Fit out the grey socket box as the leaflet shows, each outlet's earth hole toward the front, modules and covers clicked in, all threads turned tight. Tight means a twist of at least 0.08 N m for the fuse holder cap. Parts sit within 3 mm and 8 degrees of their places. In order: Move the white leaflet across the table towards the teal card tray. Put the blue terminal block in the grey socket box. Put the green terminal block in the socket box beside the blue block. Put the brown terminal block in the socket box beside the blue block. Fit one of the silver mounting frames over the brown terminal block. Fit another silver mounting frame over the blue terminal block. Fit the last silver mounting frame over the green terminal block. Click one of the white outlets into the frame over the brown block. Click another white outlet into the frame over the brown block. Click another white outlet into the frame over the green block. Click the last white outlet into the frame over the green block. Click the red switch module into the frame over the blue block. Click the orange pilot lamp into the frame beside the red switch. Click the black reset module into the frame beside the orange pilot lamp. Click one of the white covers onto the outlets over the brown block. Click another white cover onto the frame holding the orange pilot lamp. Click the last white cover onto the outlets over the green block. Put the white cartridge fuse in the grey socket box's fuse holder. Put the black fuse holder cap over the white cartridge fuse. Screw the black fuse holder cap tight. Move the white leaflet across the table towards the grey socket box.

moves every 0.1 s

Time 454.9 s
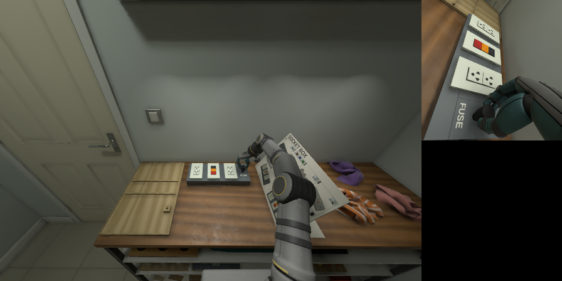C535 R550650398511599491417514554018t513524604i520554605m505554605e561589313

R502505499501500507500
R501506499
R501507500
R500507500
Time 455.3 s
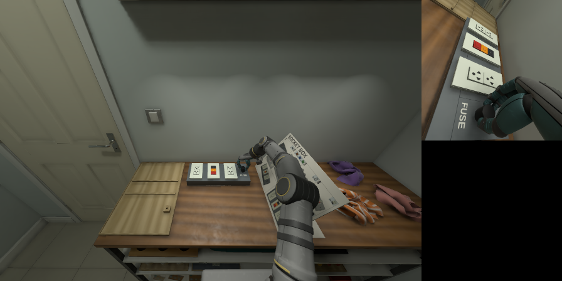C535 R550652398505600492416509554018t513524604i520554605m505554605e564590313

R500505500
hold
hold
R500501500500511500500
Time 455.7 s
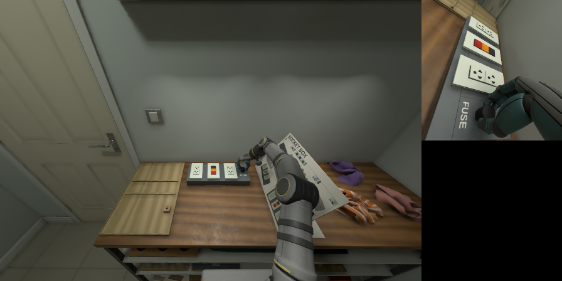C535 R550654398505600492416509554018t512524604i520554605m505554605e564590313

R501501500500524500500
R501501500500542500500t501512497i499492498
R501501500500555500500t502514497m500495498
R501501500500563500500t502515496i499491498m500494498
